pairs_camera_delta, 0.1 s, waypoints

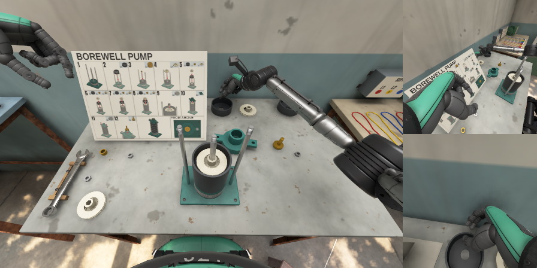R 92 -176 677, -54 45 71, 17 -77 62, 22, tips 15 29 124, 23 66 125, 6 65 125, -10 40 66, -21 39 60. L -287 -113 305, 44 78 45, -58 63 -52, 16, tips 15 -25 124, 16 -69 126, 6 -43 74, -10 -40 66, -22 -40 59. Base. Head 0 45. Camera 474, 0 -63 -78

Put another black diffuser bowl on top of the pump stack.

R: position x=+5 y=+9 z=+19 rotation rx=-0.2 ry=-0.2 rz=-0.4 grip=-12 thumb thumb_x=+0 thumb_y=+3 thumb_z=+0 index index_x=+0 index_y=-3 index_z=+0 middle middle_x=+0 middle_y=-3 middle_z=+0 ring ring_x=-1 ring_y=+0 ring_z=+0 little little_x=+0 little_y=-1 little_z=+0 | L: position x=+0 y=+0 z=+0 grip=-1 thumb thumb_x=+0 thumb_y=-1 thumb_z=+0 index index_x=+0 index_y=+0 index_z=+0 middle middle_x=+0 middle_y=+0 middle_z=+0 ring ring_x=+0 ring_y=-1 ring_z=-1 little little_x=+0 little_y=+0 little_z=+0 | base forward=+0 left=+0 turn_left=+0.0 | head pan=-0.5 tilt=-0.9
